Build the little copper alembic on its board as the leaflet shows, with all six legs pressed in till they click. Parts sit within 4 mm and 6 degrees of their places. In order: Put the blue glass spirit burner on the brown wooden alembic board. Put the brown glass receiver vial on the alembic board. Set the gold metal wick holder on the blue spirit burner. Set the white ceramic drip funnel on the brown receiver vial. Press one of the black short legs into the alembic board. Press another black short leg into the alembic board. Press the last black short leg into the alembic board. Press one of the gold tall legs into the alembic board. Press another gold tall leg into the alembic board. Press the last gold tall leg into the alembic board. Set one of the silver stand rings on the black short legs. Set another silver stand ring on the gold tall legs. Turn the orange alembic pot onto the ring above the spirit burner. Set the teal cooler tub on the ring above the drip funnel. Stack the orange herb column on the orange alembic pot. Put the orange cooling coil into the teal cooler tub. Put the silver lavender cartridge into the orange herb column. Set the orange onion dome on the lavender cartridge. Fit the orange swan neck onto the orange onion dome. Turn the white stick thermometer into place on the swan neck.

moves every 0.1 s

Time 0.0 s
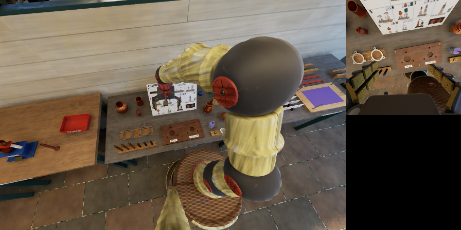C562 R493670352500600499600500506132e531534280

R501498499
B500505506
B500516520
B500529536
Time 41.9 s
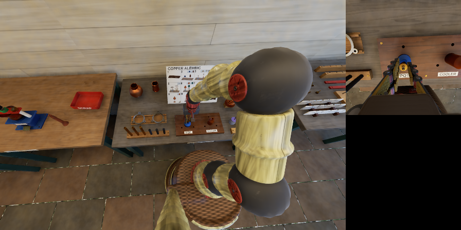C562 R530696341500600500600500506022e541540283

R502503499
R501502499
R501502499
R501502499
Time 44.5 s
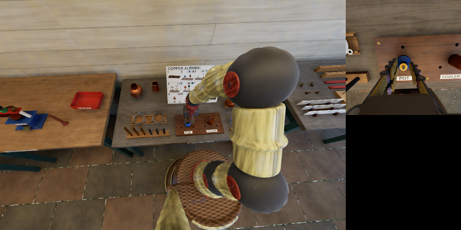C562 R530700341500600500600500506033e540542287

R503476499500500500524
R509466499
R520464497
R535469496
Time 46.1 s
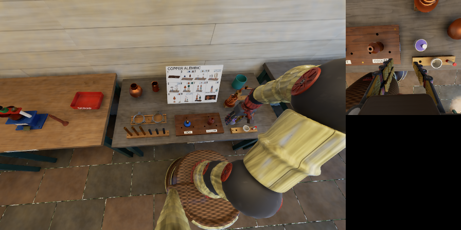C562 R600683333498600500600502506057e563536274

R559503492
R558506493
R555511493
R548518493
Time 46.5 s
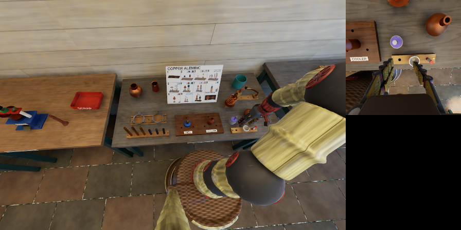C562 R626687329498600501600502506057e575540278

R537523494
R522523496
R510518498
R502509499
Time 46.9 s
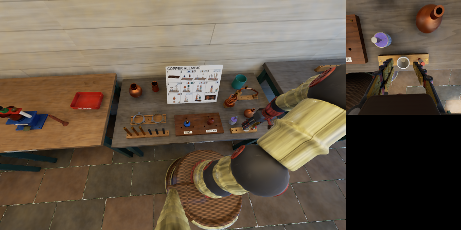C562 R634696328499600500600501506057e584545283

R500502499
hold
hold
hold
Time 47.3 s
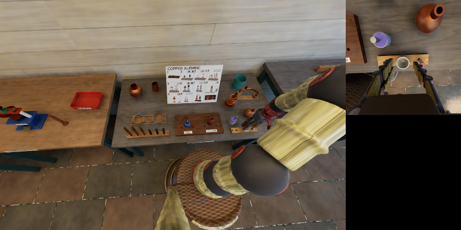C562 R634696328499600500600501506057e585546283

R499510500
R498520501
R498524500
R499517500
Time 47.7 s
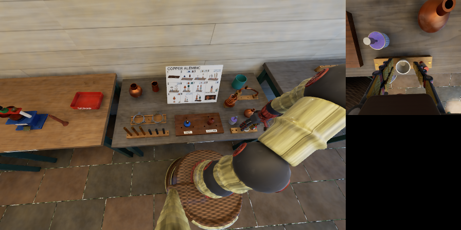C562 R634704328499600500600501506057e588549286

R499509499
hold
hold
R499498499500500500480
hold
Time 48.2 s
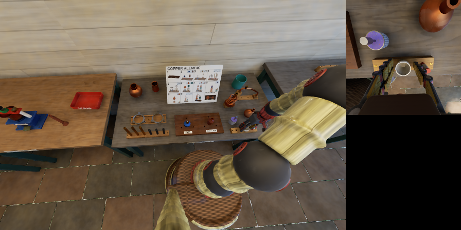C562 R634705329499600500600501506057e589551287

hold
hold
hold
hold
